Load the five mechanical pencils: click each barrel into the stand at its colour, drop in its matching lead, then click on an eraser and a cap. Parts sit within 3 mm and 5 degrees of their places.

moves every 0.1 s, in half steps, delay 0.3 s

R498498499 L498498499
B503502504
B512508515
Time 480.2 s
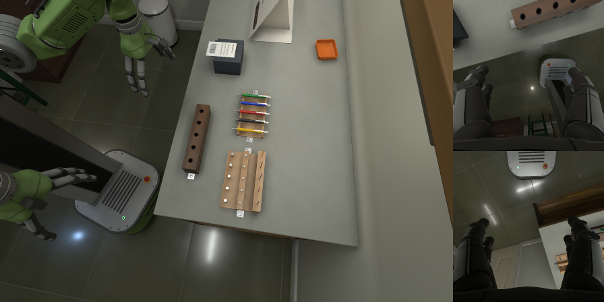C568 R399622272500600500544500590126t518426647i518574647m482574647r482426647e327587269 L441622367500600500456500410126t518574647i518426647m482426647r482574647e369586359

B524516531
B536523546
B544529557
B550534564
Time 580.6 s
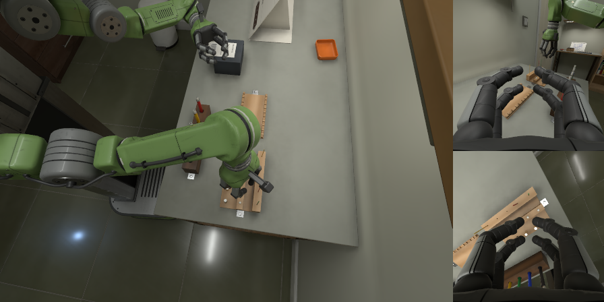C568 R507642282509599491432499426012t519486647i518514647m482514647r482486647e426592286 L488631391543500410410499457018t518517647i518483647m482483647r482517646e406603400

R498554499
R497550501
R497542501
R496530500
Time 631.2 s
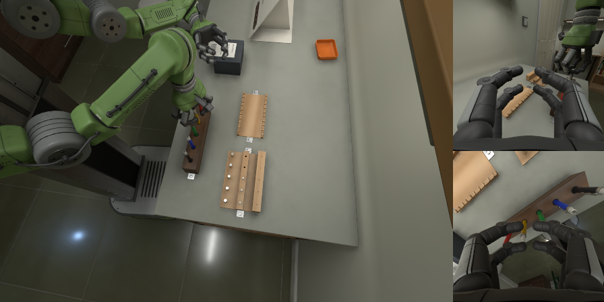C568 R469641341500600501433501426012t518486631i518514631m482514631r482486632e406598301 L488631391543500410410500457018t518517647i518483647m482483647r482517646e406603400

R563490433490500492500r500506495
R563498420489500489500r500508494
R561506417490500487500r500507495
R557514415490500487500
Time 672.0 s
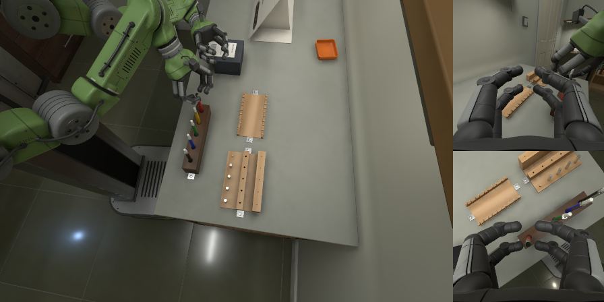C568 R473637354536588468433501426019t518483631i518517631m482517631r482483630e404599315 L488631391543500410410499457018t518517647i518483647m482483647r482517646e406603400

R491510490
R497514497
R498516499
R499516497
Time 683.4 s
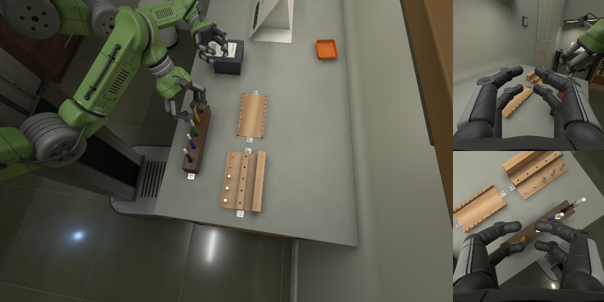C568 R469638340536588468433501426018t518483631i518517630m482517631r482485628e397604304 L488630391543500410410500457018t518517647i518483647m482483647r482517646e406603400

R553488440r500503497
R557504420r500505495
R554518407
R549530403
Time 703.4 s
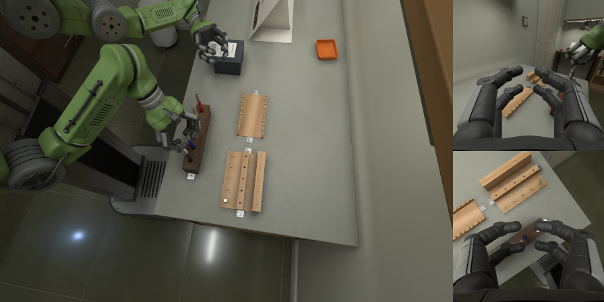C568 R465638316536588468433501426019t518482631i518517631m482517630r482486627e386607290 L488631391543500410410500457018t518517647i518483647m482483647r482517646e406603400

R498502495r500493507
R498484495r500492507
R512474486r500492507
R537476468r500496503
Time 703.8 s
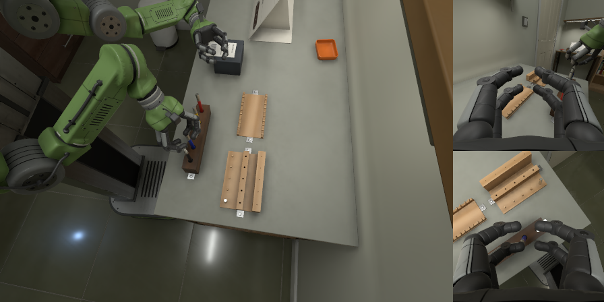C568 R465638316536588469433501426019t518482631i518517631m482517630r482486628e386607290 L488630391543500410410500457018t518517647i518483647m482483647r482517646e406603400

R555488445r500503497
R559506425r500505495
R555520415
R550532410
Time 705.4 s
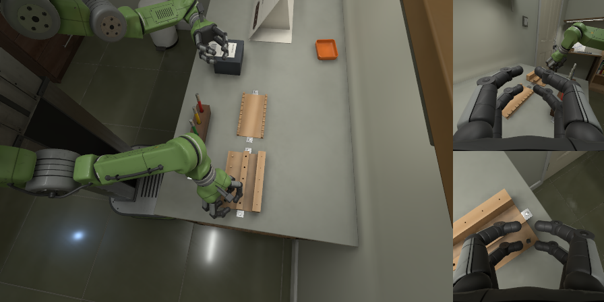C568 R494667275535588467433499426019t518483631i518517631m482517630r482483631e396614287 L488630391543500410410500457018t518517647i518483647m482483647r482517646e406603400

hold
hold
hold
hold
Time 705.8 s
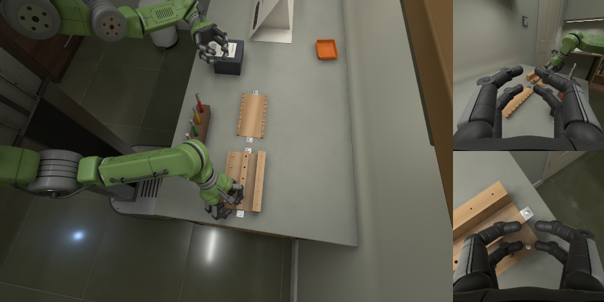C568 R495671275536587467433500426019t518483631i518517631m482517630r482483631e395615287 L488630391543500410410500457018t518517647i518483647m482483647r482517646e406603400

Rt500505500i500495500m500495500r500505500
hold
Ri500495500m500495500r500505500
Rt500503500i500495500m500495500r500505500
Rt500503500i500495500m500495500r500505500
Rt500504500i500495500m500500499r500500499
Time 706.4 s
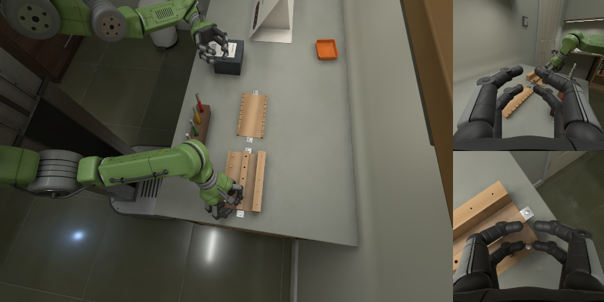C568 R495671275536587467433500426010t518487631i518513631m482513631r482487631e395615287 L488631391543500410410500457018t518517647i518483647m482483647r482517646e406603400

Rt500504500i500495500m500501499r500499499
Rt500504500i500496500
Rt500504500
Rt500500499i500498498m500498499r500502499
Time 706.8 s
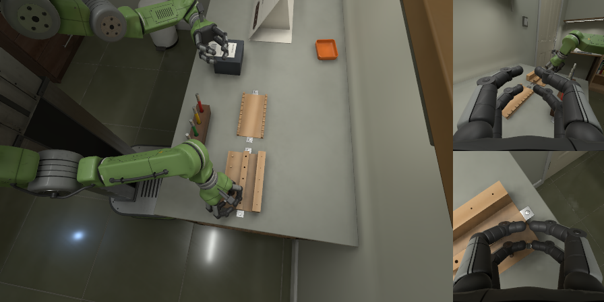C568 R495671275536587467433500426001t518491631i518508631m482512631r482488631e395615287 L488630391543500410410500457018t518517647i518483647m482483647r482517646e406603400

Rt500500498i500496497m500496498r500504498
hold
R498492499t500502499m500496499r500504499
R498478499
R500456500
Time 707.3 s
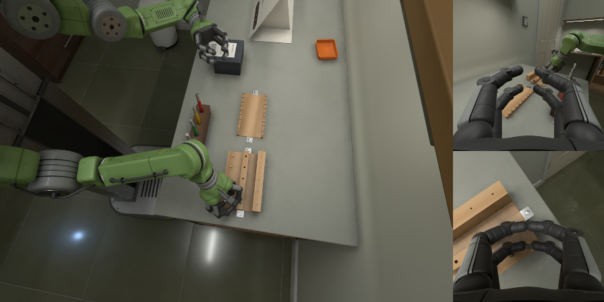C568 R495671275536587467433500426000t518492630i518505630m482512630r482488630e395615287 L488630391543500410410500457018t518517647i518483647m482483647r482517646e406603400

R501432503
R500412511
R493402521
R484402532
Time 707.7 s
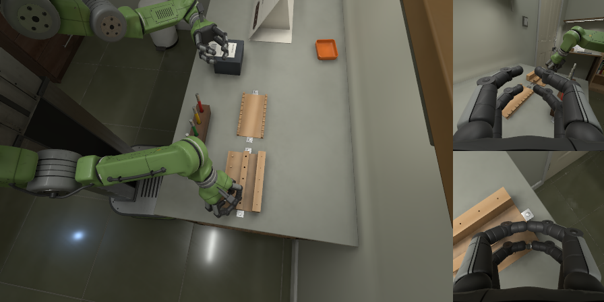C568 R495663275536587467433500426000t518492630i518505630m482512631r482488631e396613287 L488631391543500410410500457018t518517647i518483647m482483647r482517646e406603400

R473408545
R461418557
R451430566
R442444571
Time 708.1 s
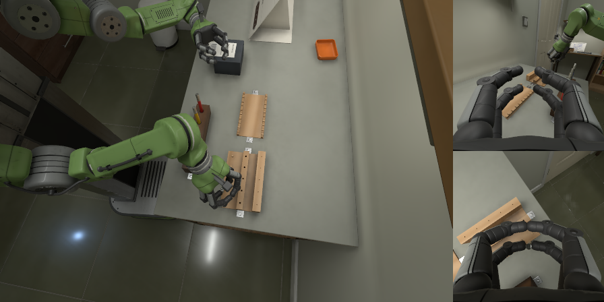C568 R492644282537587468433500426000t518492630i518505630m482512631r482488631e396610288 L488631391543500410410500457018t518517647i518483647m482483647r482517646e406603400

R434460575
R431476571
R433490563t500501499
R438502550
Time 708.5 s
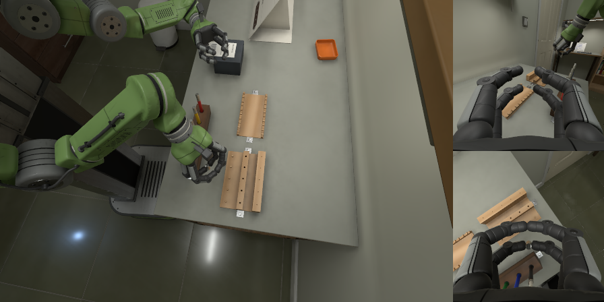C568 R481632296537587467433500426000t518492630i518505630m482512631r482488631e392606290 L488631391543500410410500457018t518517647i518483647m482483647r482517646e406603400

R445512538
R455518525
R464518513
R476514505
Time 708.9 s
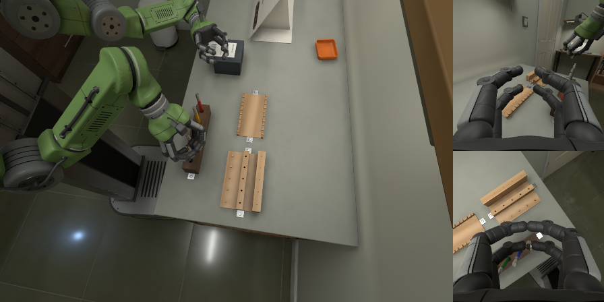C568 R469631307537587467433500426000t518492630i518505630m482512631r482488631e386606289 L488630391543500410410500457018t518517647i518483647m482483647r482517646e406603400

hold
hold
hold
hold
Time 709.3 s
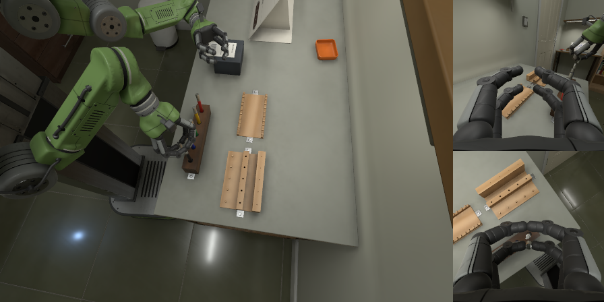C568 R464634309536587467433500426000t518492630i518505630m482512631r482488631e383606287 L488631391543500410410500457018t518517647i518483647m482483647r482517646e406603400

hold
R502500494
R509502493
R512504492
R509504493
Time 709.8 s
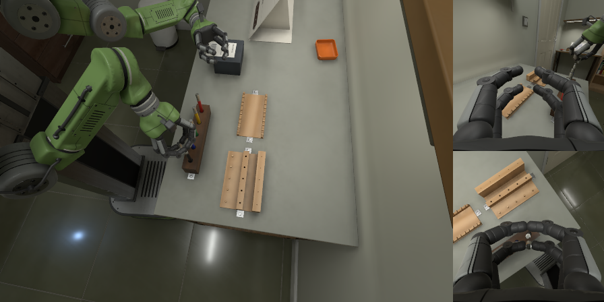C568 R464634309536587467433500426000t518492630i518505630m482512631r482488631e383606287 L488631391543500410410499457018t518517647i518483647m482483647r482517646e406603400

R502506494
R499510497
R496516498
R498518499
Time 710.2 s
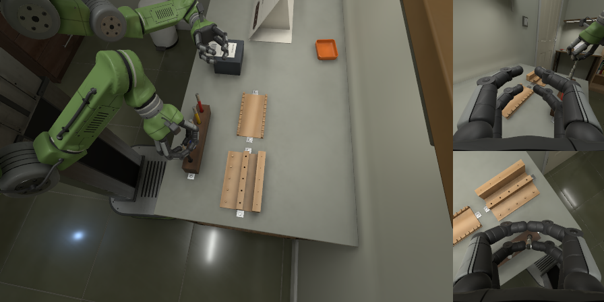C568 R467635308536587467433500426000t518492630i518505630m482512631r482488631e384607288 L488631391543500410410499457018t518517647i518483647m482483647r482517646e406603400

R497516497
R497512497t500501499
R495510496
R494508498
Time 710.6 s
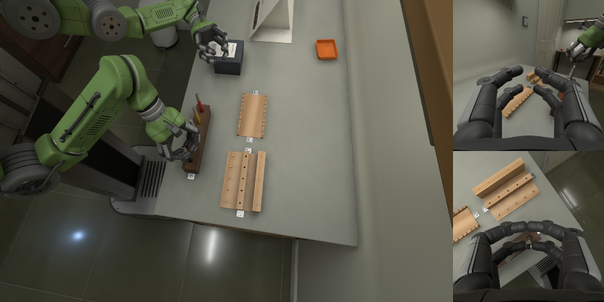C568 R467638308536587467433500426000t518492630i518505630m482512631r482488631e384608287 L488630391543500410410500457018t518517647i518483647m482483647r482517646e406603400

R496504498
hold
hold
hold
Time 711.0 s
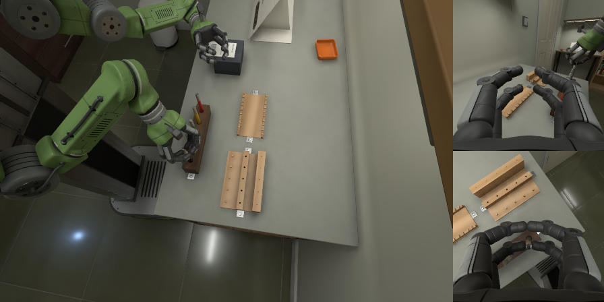C568 R466640307536587467433500426000t518492630i518505630m482512631r482488631e383609286 L488631391543500410410500457018t518517647i518483647m482483647r482517646e406603400

Rt500500499i500499499m500498498r500503498
Rt500496500i500505500m500501499r500500499
Rt500492501i500511501m500504500r500496500
Rt500492501i500512501m500505500r500495500
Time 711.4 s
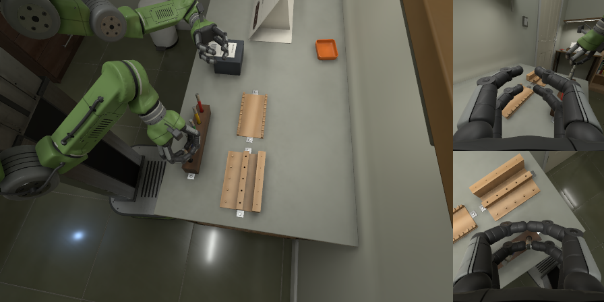C568 R466640307536587467433500426000t518492630i518505630m482512631r482488631e383609287 L488631391543500410410500457018t518517647i518483647m482483647r482517646e406603400

Rr500495500
Rr500497500
Ri500501500r500499500
hold
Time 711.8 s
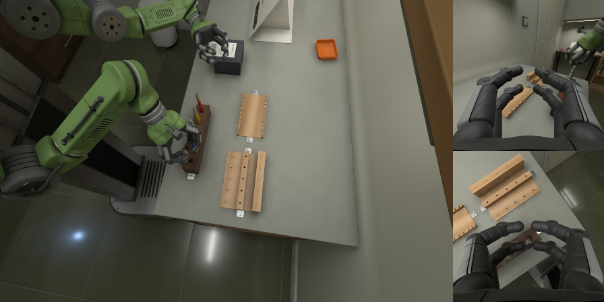C568 R466640307536587467433500426015t518484631i518515631m482516630r482485630e383609287 L488631391543500410410500457018t518517647i518483647m482483647r482517646e406603400

R498494499
R496482498
R495478496
R491480490
R486488486
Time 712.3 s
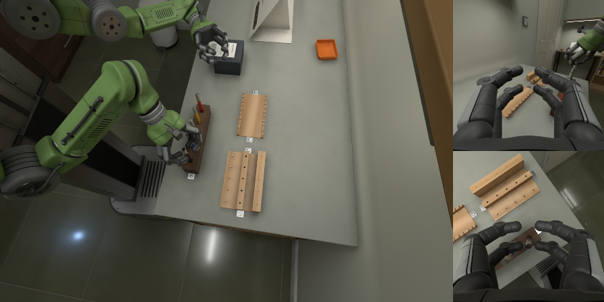C568 R466640307536587467433500426019t518483631i518517631m482517630r482483630e383608287 L488631391543500410410500457018t518517647i518483647m482483647r482517646e406603400

R484494482
R485502485
R490510492
R497516497
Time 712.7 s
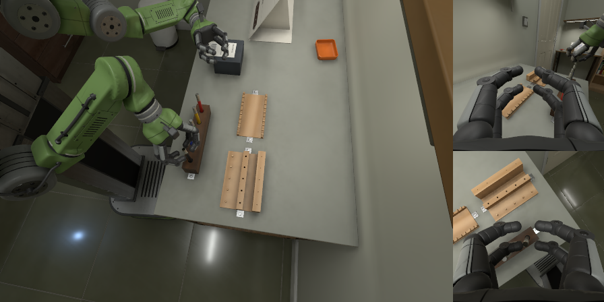C568 R465636305536587468433500426019t518483631i518517631m482517630r482483630e381607285 L488631391543500410410500457018t518517647i518483647m482483647r482517646e406603400

R498516499
R498516499
R497514497r500498503
Rr500496505
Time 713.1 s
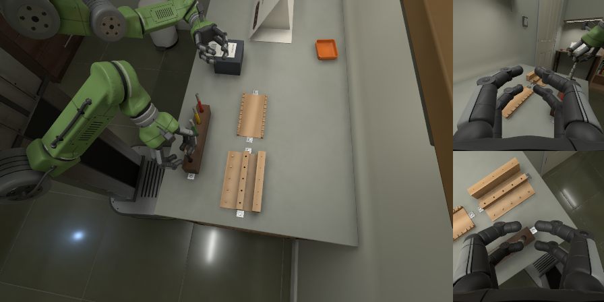C568 R463638304536587468433501426019t518483631i518517631m482517630r482485628e380608284 L488630391543500410410500457018t518517647i518483647m482483647r482517646e406603400

Rr500495506
Rr500494507
R497512497r500494507
Rr500493508
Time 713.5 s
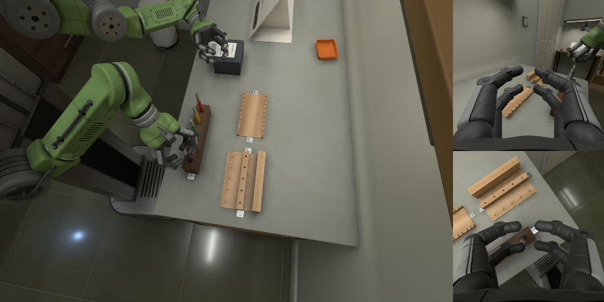C568 R463638304536588468433501426019t518483631i518517631m482517630r482486627e380608284 L488630391543500410410500457018t518517647i518483647m482483647r482517646e406603400

R497508497r500492508
R497502497
R500492496r500491508
R500480496
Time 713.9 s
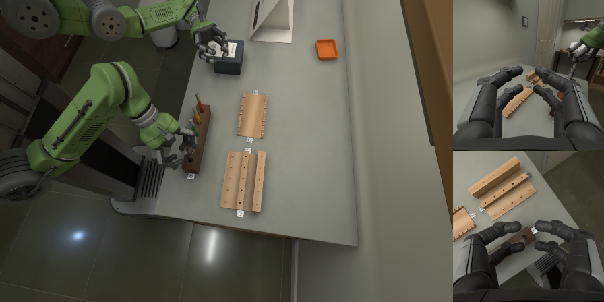C568 R463638304536588469433501426019t518483631i518517631m482517630r482486629e380608284 L488630391543500410410500457018t518517647i518483647m482483647r482517646e406603400

R499478497r500493504
Rr500500499
Rr500504495
Rr500505495
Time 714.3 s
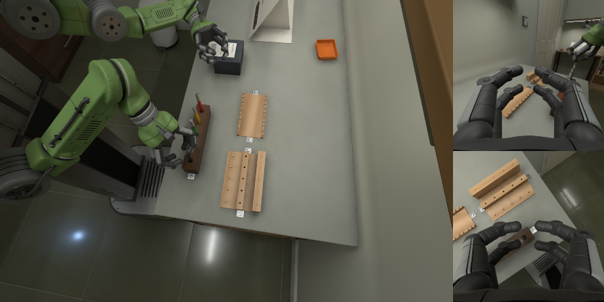C568 R463635304536588468433500426019t518483631i518517631m482517630r482477636e380607285 L488631391543500410410499457018t518517647i518483647m482483647r482517646e406603400

Rr500504497
R502486494t500495500i500506500m500506500r500496499
R507466488t500489500i500511500m500511500r500490499
R519446475t500486501i500515501m500515502r500486501
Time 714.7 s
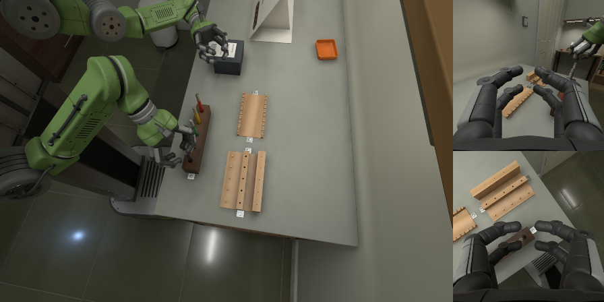C568 R463634304536587467433500426019t518483631i518517631m482517630r482482631e380607285 L488630391543500410410500457018t518517647i518483647m482483647r482517646e406603400

R533438457r500489501
R541440448
R540450445
R535462452m500501500
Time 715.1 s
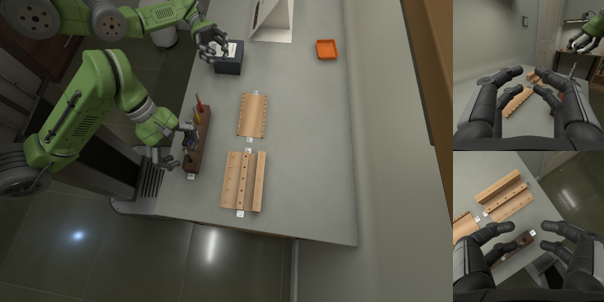C568 R467625299536588468433500426045t518469632i518530632m482530632r482470632e384603287 L488630391543500410410500457018t518517647i518483647m482483647r482517646e406603400

R530472458
R524478469
R516484476
R511490485
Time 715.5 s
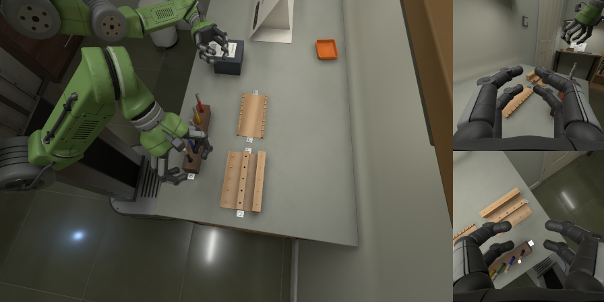C568 R475617290535588468433500426049t518467632i518533632m482533632r482467632e390600288 L488631391543500410410499457018t518517647i518483647m482483647r482517646e406603400

hold
hold
hold
hold
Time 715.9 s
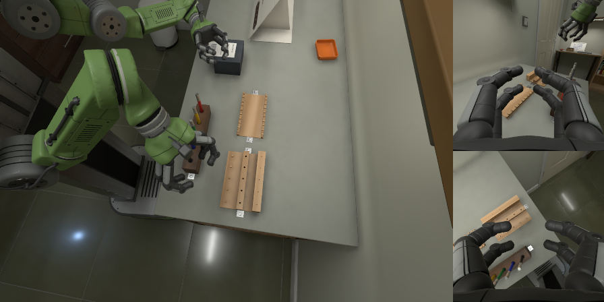C568 R478615286536588468433500426049t518467632i518533632m482533632r482467632e392599289 L488630391543500410410500457018t518517647i518483647m482483647r482517646e406603400

hold
hold
hold
hold
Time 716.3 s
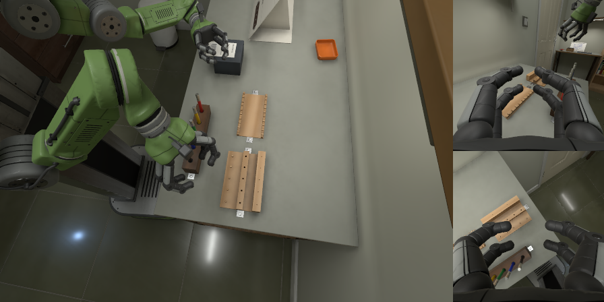C568 R478615286536587467433500426049t518467632i518533632m482533632r482467632e392599289 L488630391543500410410500457018t518517647i518483647m482483647r482517646e406603400

hold
hold
hold
hold
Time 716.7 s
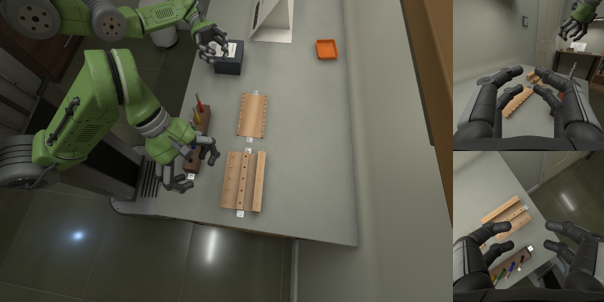C568 R478615286536587467433500426049t518467632i518533632m482533632r482467632e392599289 L488631391543500410410500457018t518517647i518483647m482483647r482517646e406603400

done
